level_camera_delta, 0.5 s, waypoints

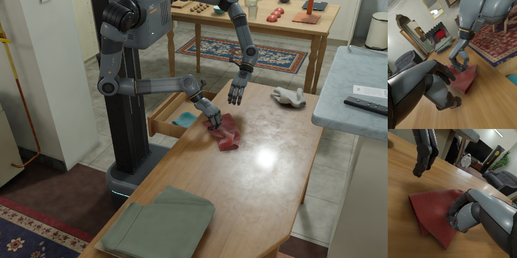R 78 918 1366, 14 99 6, 71 -6 -70, 0, tips 19 43 120, 24 57 123, 6 59 122, -14 58 121. L 173 850 1471, -16 98 -13, 34 18 92, 44, tips 16 -17 124, 26 -77 125, 6 -77 124, -15 -77 121. Base. Camera 1657, -1 57 82, 100 1 0

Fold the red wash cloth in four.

R504504496499500499500t502521490i499484495m500492499r500496500 L500500500500500500501t500500500i500500500m500500500r500500500 B500500500
